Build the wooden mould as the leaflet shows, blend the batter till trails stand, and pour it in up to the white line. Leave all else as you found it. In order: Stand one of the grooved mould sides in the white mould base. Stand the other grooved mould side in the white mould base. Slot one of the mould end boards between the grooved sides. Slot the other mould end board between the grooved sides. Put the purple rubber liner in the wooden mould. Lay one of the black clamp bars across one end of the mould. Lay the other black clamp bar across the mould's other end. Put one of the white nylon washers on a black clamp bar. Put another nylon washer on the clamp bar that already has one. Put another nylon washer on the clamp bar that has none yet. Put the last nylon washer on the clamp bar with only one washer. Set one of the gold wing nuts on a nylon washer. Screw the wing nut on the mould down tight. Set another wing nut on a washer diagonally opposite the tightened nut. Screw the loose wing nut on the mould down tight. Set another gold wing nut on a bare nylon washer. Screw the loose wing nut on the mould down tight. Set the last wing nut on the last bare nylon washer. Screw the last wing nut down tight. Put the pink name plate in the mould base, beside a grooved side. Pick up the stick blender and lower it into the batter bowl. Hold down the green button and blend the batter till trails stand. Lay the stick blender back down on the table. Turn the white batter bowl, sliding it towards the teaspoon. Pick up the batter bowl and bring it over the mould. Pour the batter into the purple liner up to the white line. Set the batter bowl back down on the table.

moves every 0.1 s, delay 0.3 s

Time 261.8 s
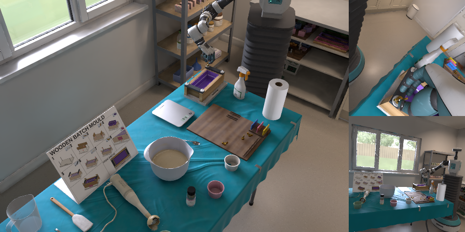C542 R557825747500600500588500453013t515533624i524561625m506561625r490540566l479539560e563778829

R501508501500497500500
R501505500
R501502500500506500500
R501500500500514500500
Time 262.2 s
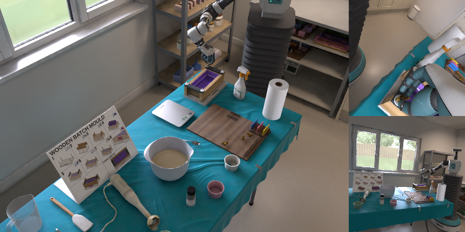C542 R557827747500600500589500455013t515533624i524561625m506561625r490540566l479539560e565780828

R501498501500520500500
R502498501500521500500
R502498500500521501500
R502499499500521501500m500498500
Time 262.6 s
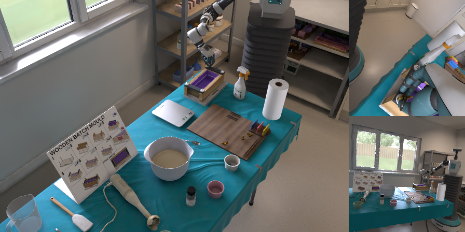C542 R557829747500600500586500449013t515533624i524561625m506561625r490540566l479539560e565780830

R502499499499521500500m500497499
R501499499499522500500t502502500
R501499499500522500500m500497499
R501499499500522500500
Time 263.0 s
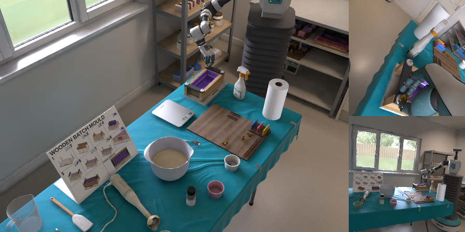C542 R558829747500600500568500427015t514532625i524561625m506563626r490540566l479539560e563776838

R501499499500521500500t503502499m500496499
R501499499500521500500t503503499
R501499499500522500500m500496498
R501499499500522500500m499495498
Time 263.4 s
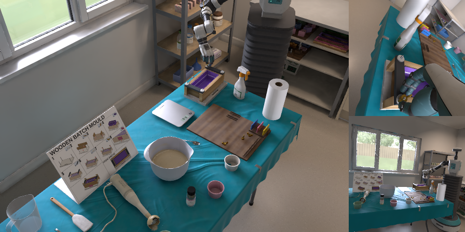C542 R558829747500600500544500410015t514531625i524561625m507563626r490540566l479539560e562774845

R501499499500522500500
R501499499500522501500t503504499m499495498
R501499499500522501500
R501499499500522500500t504504499m499494498
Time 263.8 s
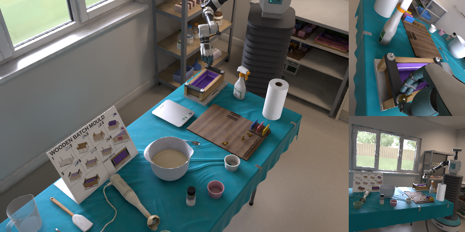C542 R558829746501600500517500402015t514531624i524561625m507563626r490540566l479539560e565776849

R501499499500522500500t504505499
R501499499500522500500m499494497
R501499499501522500500
R500499499501521500500t505505499m499493497
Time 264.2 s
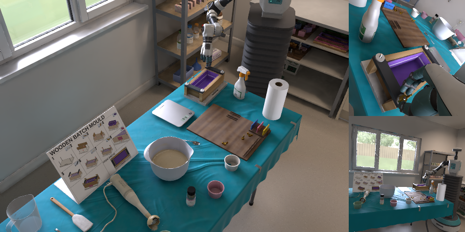C542 R558829746500600500488500401015t514532624i524561625m507562626r490540566l479539560e572783850

R500498499501522501500t505506499
R500498499500522501500t506506499
R500499499500522501500m499492497
R500499500500522500500t507507499
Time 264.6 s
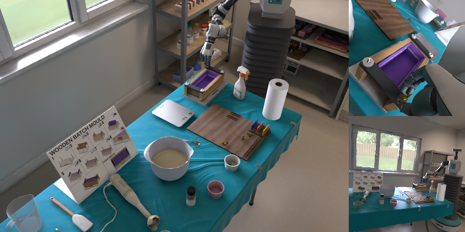C542 R558829746501600500460500408015t513531624i524561625m507563626r490540566l479539560e582792846

R500499500500522500500
R500499500500522500500t507508499m499491497
R500499500501522501500t508509498m499491496
R500499500501522501500m499490496
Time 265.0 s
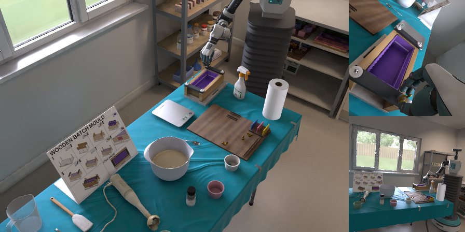C542 R558829745500600499436500423016t513531625i524561625m507563626r490540566l479539560e593799840

R500499500501522500500t509509498
R500499500500522500500t510510498
R500499500500522500500m498489495
R500499500500522501500t511511497
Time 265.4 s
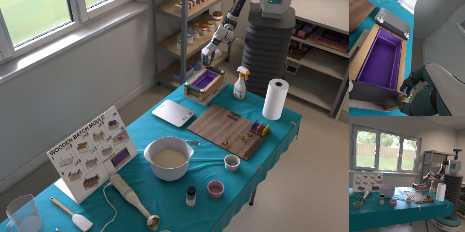C542 R557829745500600500417500444016t512530625i524561625m507563626r490540566l479539560e602804832

R501499500501516500500t513512497m498488495
Rm498488495
R501499501500503500500t515513497
Rt516514496m498487494
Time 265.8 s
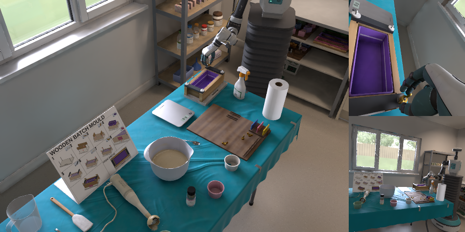C542 R557829745500600499405500470017t511530625i524561625m507563626r490540566l479539560e608805824

Rm498486494
Rt517515496
Rt518515496
R501499501500499500500t518515495m498485493
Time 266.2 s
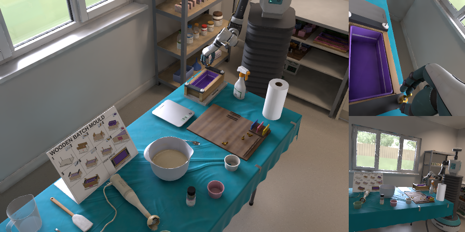C542 R557829745500600500403500476017t511530625i524561625m507563626r490540566l479539560e609806822

R501499501500492500500t519516495
R501499501500487500500m498484493
R501498501500483500500t519516494
R502498500500483500500t517517494
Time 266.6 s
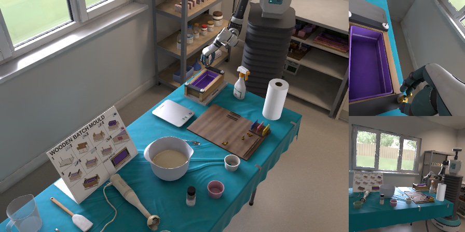C542 R557829745500600500403500475016t511530625i524561625m507563626r490540566l479539560e609806823

R502498500500483500500t516517494
R502498500500483500500m499485493
R502498500500483500500
R502498499500483500500t511510495i500505500m499492494
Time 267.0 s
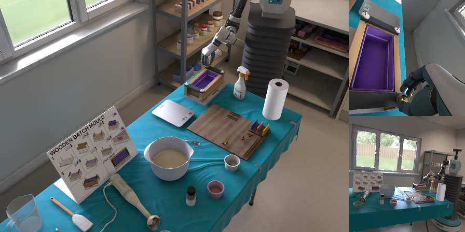C542 R557829745500600500411500454015t516532624i524561625m506562625r490540566l479539560e605805829

R503497499499483500500t510508495m499493494
R503495499499483500500t508506496m500495495
R502494499499482500500t506505497i500502500m500496496
R502494499500484500500t503503498m500497498
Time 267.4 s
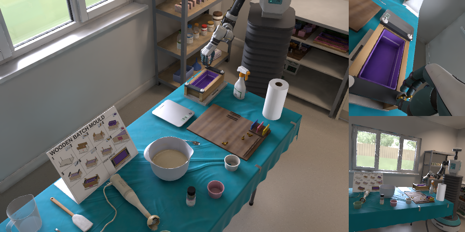C542 R557829746500600501425500434012t520534624i524562625m505560625r490540566l479539560e598802836

Rt501502499m500499500
Rt500501500m501502501
R500499500500500500500t498498501m502506503
Rt496497502m502507504
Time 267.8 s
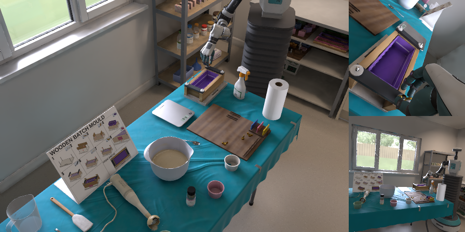C542 R558828746500600500443500418013t526534622i524566625m504558621r490540566l479539560e589797842

Rt494496502m501506503
Rt491495502
Rt493496501
R501497500
